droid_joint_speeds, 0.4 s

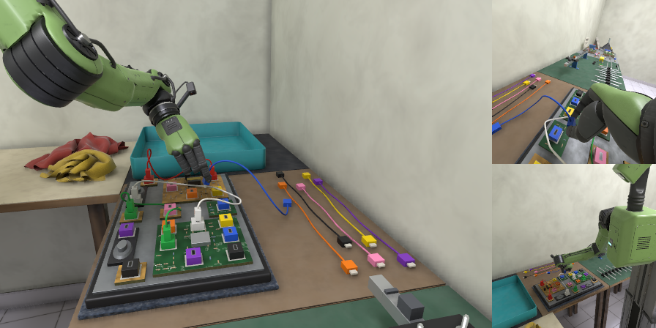R joints -12 36 95 -111 160, 260 -499 118, 14 -37 -92, -90 -44 4, 7, tips 14 32 124, 15 63 126, 7 45 63, -10 43 56. Torso joints 863. Base. Camera -369 -682 359, 94 14 -32, 15 -99 -1

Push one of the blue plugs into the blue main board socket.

[0.12, -0.07, -0.24, 0.07, 0.04, 1.00, 0.000, 0.000, 0.000, 0.000, 0.000, 0.000, 0.000, 0.000, 0.000, 0.000, 0.000, 0.000, 0.000, 0.000, 0.000, 0.000]
